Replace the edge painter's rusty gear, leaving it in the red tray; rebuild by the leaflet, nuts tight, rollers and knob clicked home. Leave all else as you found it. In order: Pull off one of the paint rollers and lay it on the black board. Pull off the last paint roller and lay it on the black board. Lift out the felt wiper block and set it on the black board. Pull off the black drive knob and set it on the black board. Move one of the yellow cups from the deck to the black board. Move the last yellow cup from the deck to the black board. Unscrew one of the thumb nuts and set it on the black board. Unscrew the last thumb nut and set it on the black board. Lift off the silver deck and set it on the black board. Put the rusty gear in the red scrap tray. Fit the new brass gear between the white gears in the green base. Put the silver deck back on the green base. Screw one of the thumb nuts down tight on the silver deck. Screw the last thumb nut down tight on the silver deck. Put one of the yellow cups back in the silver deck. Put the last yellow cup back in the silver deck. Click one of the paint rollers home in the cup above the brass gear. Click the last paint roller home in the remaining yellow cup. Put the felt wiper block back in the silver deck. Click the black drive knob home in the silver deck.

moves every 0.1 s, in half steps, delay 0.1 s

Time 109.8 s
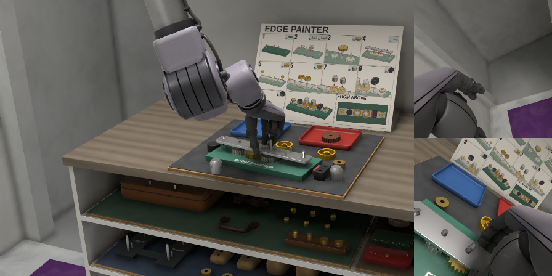C521 R526631587500600500558500581032t515523624i523570625m505570625r488543556l472540551e492564491 L322589672500600500489500401096t515512623i526395624m505394625r484394622l460398603e328556569

R500464500
R499464502
R500470500
R500476500
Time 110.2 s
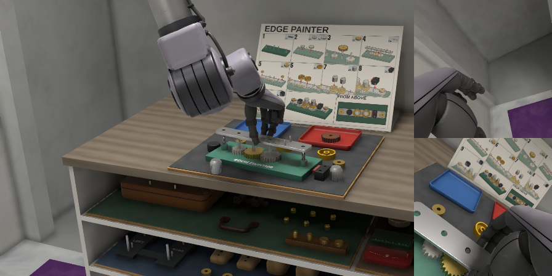C521 R526624587500600500558500581032t515523624i523570625m505570625r488543556l472540551e495562488 L322589672500600500489500401096t515512623i526395624m505394625r484394622l460398603e328556569

hold
R500494500
hold
hold
R499504502499498497500
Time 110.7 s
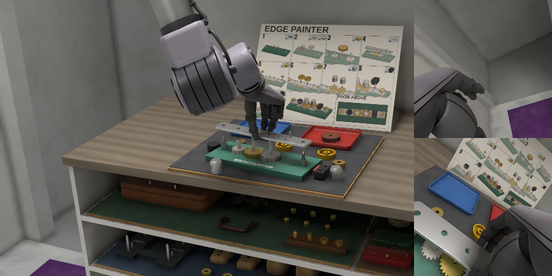C521 R526622587500600500558500581032t515523624i523570625m505570625r488543556l472540551e496561488 L322589672500600500489500401096t515512623i526395624m505394625r484394622l460398603e328556569

R499508502497496497500
R499508502
R502508501
R502508501
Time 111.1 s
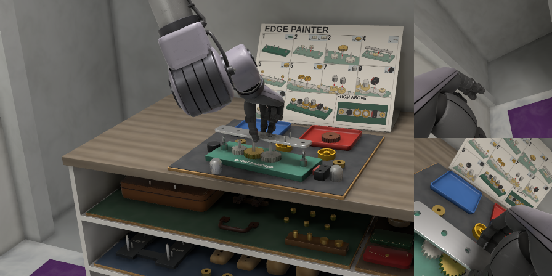C521 R526624587502600499557500582032t515523624i523570625m505570625r488543556l472540551e495562489 L322589672500600500489500401096t515512623i526395624m505394625r484394622l460398603e328556569

R500506500
R500504500
hold
hold
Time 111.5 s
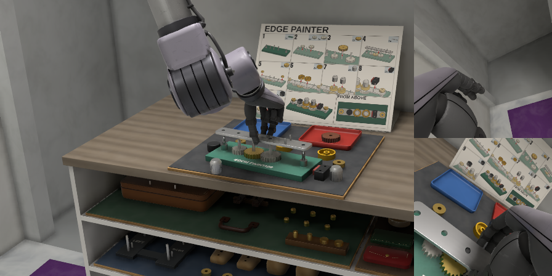C521 R526625587502600498557500582032t515523624i523570625m505570625r488543556l472540551e494562489 L322589672500600500489500401096t515512623i526395624m505394625r484394622l460398603e328556569

hold
R500506500
R500514500
R500522500
R500526500
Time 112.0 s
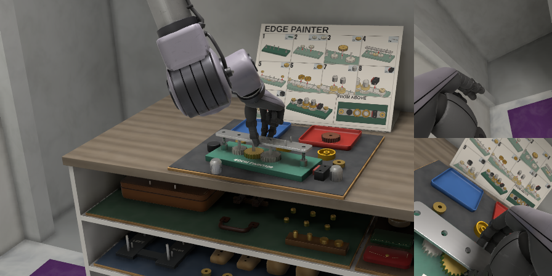C521 R526627587502600499557500582032t515523624i523570625m505570625r488543556l472540551e494563490 L322589672500600500489500401096t515512623i526395624m505394625r484394622l460398603e328556569

R500526500
R500520500
R500514500
R500510500
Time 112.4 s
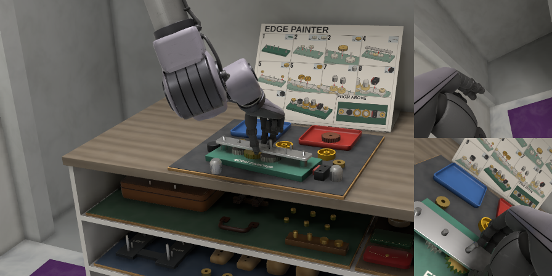C521 R526632588502600499557500582032t515523624i523570625m505570625r488543556l472540551e492564491 L322589672500600500489500401096t515512623i526395624m505394625r484394622l460398603e328556569

hold
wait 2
R500502500t502521494i499490497m500491497
Rt501507498i500497499m500497499
R500502500t500499500i500501500m500501500
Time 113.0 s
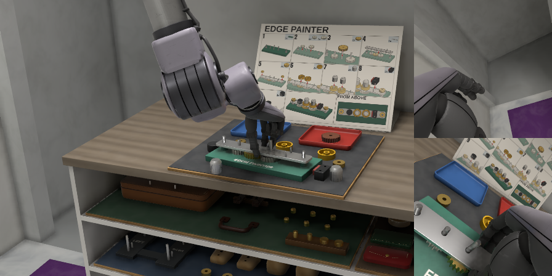C521 R526633588502600499557500582033t515523624i523571625m505571625r488543556l472540551e491564492 L322589672500600500489500401096t515512623i526395624m505394625r484394622l460398603e328556569

hold
R500494500i500501500m500501500
R500484500t501500500i500501500m500501500
R500472500t500498500i500503500m500503500
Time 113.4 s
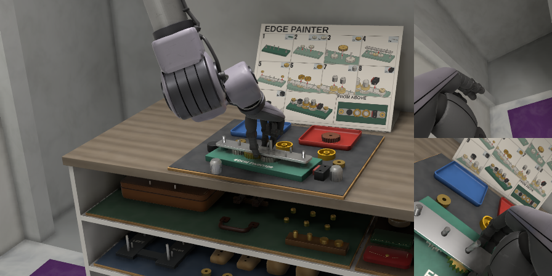C521 R526632588502600499557500582037t515521624i523573625m505572625r488543556l472540551e491564491 L322589672500600500489500401096t515512623i526395624m505394625r484394622l460398603e328556569

R501462498t500494500i501506500m500505500r500499503l500499502
R500454500t500495500i500504500r500498506l501498505
R499452504500496500500t500498500i500501500m500501500r500497506l501497506
R491464529500474500500r500499506l500499505
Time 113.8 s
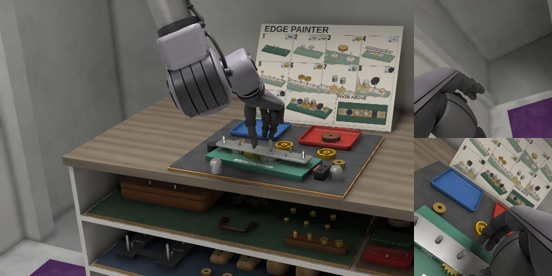C521 R526624587502600499557500582046t515516624i523577625m505577625r489541560l473538554e494563489 L322589672500600500489500401096t515512623i526395624m505394625r484394622l460398603e328556569

R481480555500448500500r500500504l500500504
R471492581499420502500r500500503
R467504590499402504500m500501500
R468516593499394504500r500500501
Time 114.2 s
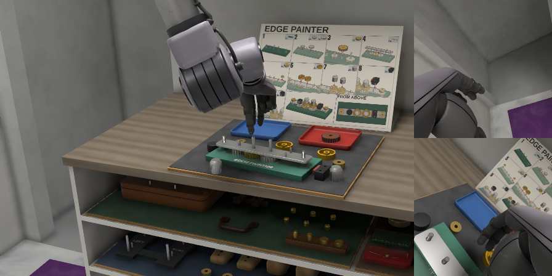C521 R521621602502600498509502600045t515516624i523577625m505576625r489540565l473538559e501563500 L322589672500600500489500401096t515512623i526395624m505394625r484394622l460398603e328556569

R470524587501396503500
R473534575501394503500
R480542557501398503500
R487540534502414505500
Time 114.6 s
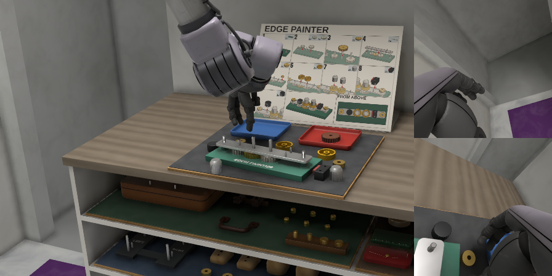C521 R516628617502600499440502580045t515516624i523577625m505577625r489540566l473538559e504563526 L322589672500600500489500401096t515512623i526395624m505394625r484394622l460398603e328556569

R492530516500436504500
R497518503499464502500
hold
R501502498500498500500
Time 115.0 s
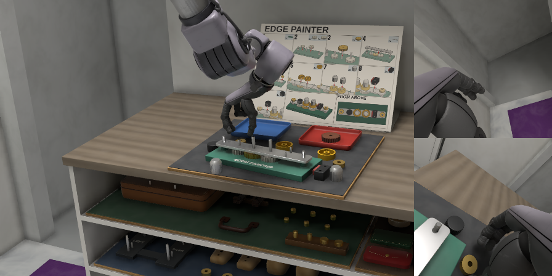C521 R515632619500600500419500558045t515516624i523577625m505577625r489540566l473538559e504560538 L322589672500600500489500401096t515512623i526395624m505394625r484394622l460398603e328556569

hold
hold
R499512497t500501500m500499500
R500526494t500505500i500496500m500495500
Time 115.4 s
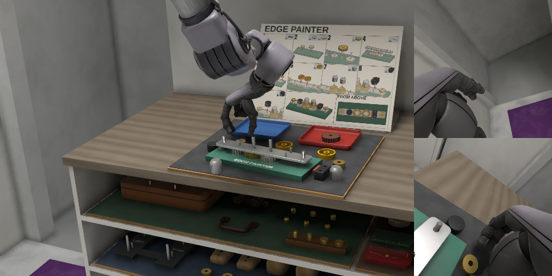C521 R515633619500600500419500558045t515517624i523577625m505577625r489540566l473538559e504560538 L322589672500600500489500401096t515512623i526395624m505394625r484394622l460398603e328556569

R500532496
R500528500t500504500i500496500m500495500
R500518500t500503500i500496500m500495500
R500510500t500503500m500495500
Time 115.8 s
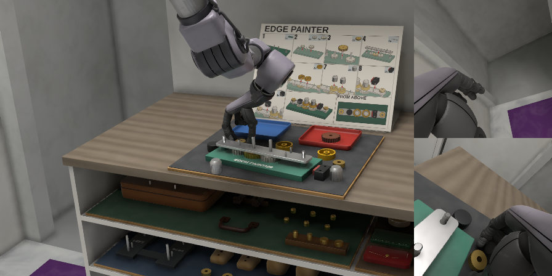C521 R515639618500600500419500558034t515522624i523571625m505570625r489540566l473538559e503560541 L322589672500600500489500401096t515512623i526395624m505394625r484394622l460398603e328556569

Rt500503500i500497500m500495500
Rt500504500i500497500m500495500
Ri500497500m500495500
Rt500504500i500497500m500495500
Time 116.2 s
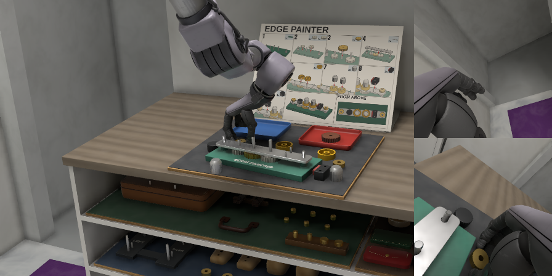C521 R515639618500600500419500558026t515525624i522568625m505565625r489540566l473538559e503560541 L322589672500600500489500401096t515512623i526395624m505394625r484394622l460398603e328556569

Rt500504500i500497500m500495500
Rt500501500i500497500m500500499
Rt500499500i500497500m500501499
Rt500504499i500500501m500497499
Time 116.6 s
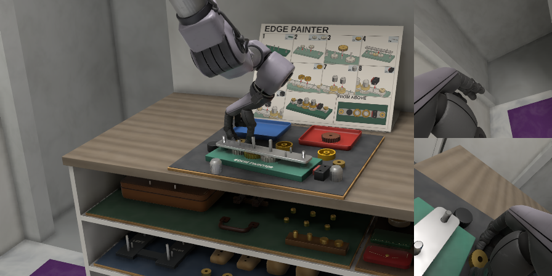C521 R515639618500600500419500558023t515526624i522565625m505563625r489540566l473538559e503560541 L322589672500600500489500401096t515512623i526395624m505394625r484394622l460398603e328556569

Rt501512497i500497499m500493498r500500498l500500499
Rt501517496i500494498m500491497r500500497l500500497
Rt501515496r500500497
Ri499493498m500492497r500500497l500500498
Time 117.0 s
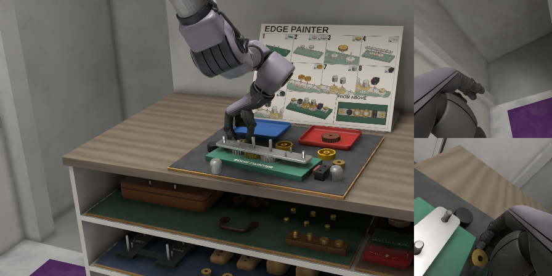C521 R515639618500600500419500558019t515529624i522565625m505562625r489540564l473538557e503560541 L322589672500600500489500401096t515512623i526395624m505394625r484394622l460398603e328556569

R499498502r500500497l500500498
R500494500r500500497l500500498
R500488500r500500497l500500498
R501482498500498500500
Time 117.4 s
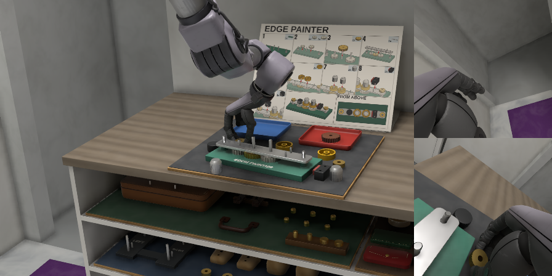C521 R515638618500600500419500558019t515529624i522565625m505562625r489540559l473538554e503560540 L322589672500600500489500401096t515512623i526395624m505394625r484394622l460398603e328556569

R497468497500488500500r500501498l500501498
R493454491500476500500
R482442474500464500500t501515496m500491497r500501498l500501498
R468440455500456500500t502517495i499492497m500490496r500501499
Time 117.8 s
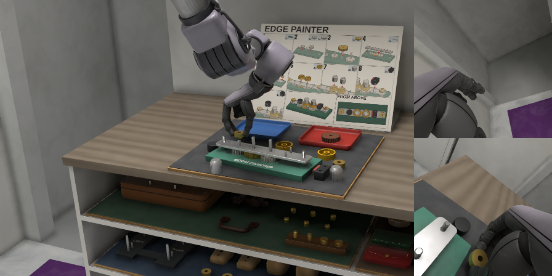C521 R513629616500600500411500545019t515529624i522565625m505561625r488541557l473539552e505560537 L322589672500600500489500401096t515512623i526395624m505394625r484394622l460398603e328556569

R458458443499452502500t502519494i499491497r500501499l500501499
R458476443499454502500t502520493i499491497m500489495r500502499l500501499
R466494455499462502500
R477504470497472501500
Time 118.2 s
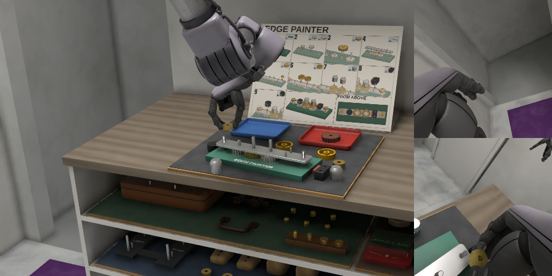C521 R505623605500600501401500516018t515529624i522564625m505561625r488543556l472540551e504562530 L322589672500600500489500401096t515512623i526395624m505394625r484394622l460398603e328556569

R489506483497484501500
Rt501513497i500494499m500492497
hold
hold
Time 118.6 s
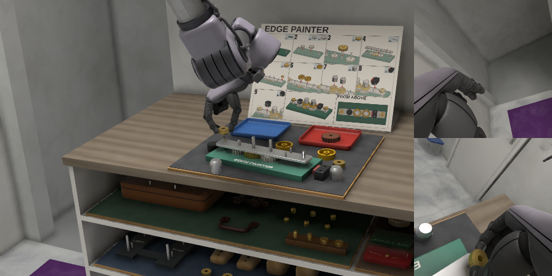C521 R504624603500600500400500509019t515529624i522565625m505561625r488543556l472540551e503562530 L322589672500600500489500401096t515512623i526395624m505394625r484394622l460398603e328556569

R499502504
R499506504
R499508502
R500508500
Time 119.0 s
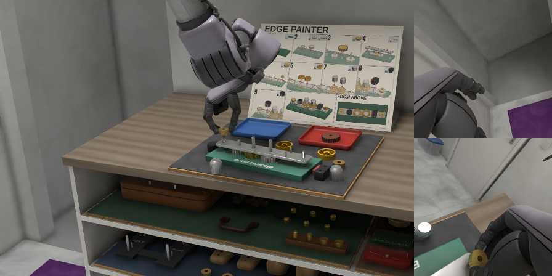C521 R504625604500600500400500509019t515529624i522564625m505561625r488543556l472540551e503563531 L322589672500600500489500401096t515512623i526395624m505394625r484394622l460398603e328556569

R500508500
R499508502
hold
hold
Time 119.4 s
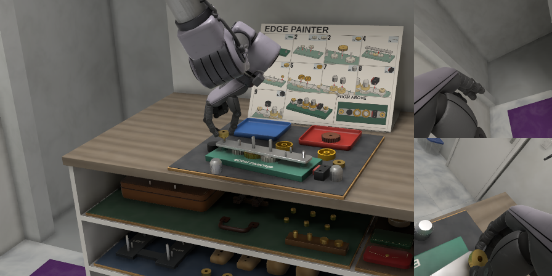C521 R504626604500600500400500509019t515529624i522564625m505561625r488543556l472540551e502563531 L322589672500600500489500401096t515512623i526395624m505394625r484394622l460398603e328556569

hold
R501504498
R501510498
R500512500
R500510500500504500500
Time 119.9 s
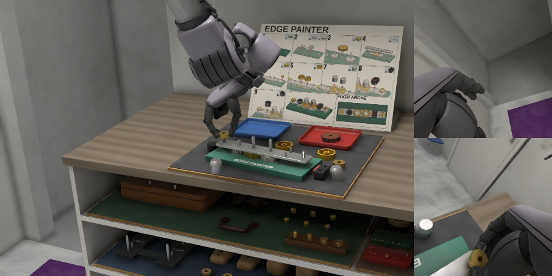C521 R504628603500600500400500509019t515529624i522564625m505561625r488543556l472540551e502563532 L322589672500600500489500401096t515512623i526395624m505394625r484394622l460398603e328556569

R501506498500530500500
R501502496500560500500
R501502496501586498500t502515496i500493498m500492496
R501502496500602500500t503517495m500490496
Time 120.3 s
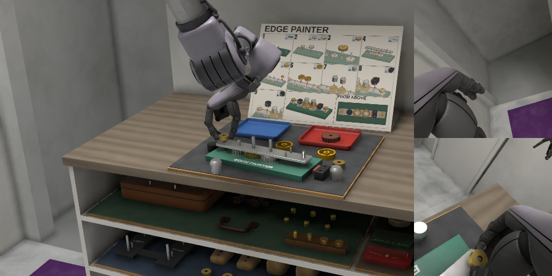C521 R504629604500600500407500537019t515529624i522564625m505561625r488543556l472540551e503564521 L322589672500600500489500401096t515512623i526395624m505394625r484394622l460398603e328556569

R501502496500608500500t503519494i499491497m500489495
R500502496500610500500t503520494
R499502497501610498500i499490497
R499502497503610499500
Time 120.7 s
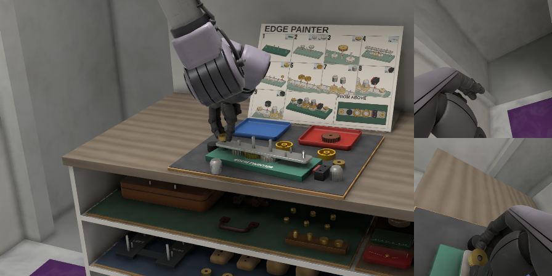C521 R504629604500600499449501586018t515530624i522565625m505561625r488543556l472540551e499565508 L322589672500600500489500401096t515512623i526395624m505394625r484394622l460398603e328556569

R499502497503612499500
R498502499501608498500t501515496i499493498m500492497
R498500499499596497500t500505499i500497499m500497499
R497500501499580497500t500499500i500501500m500501500
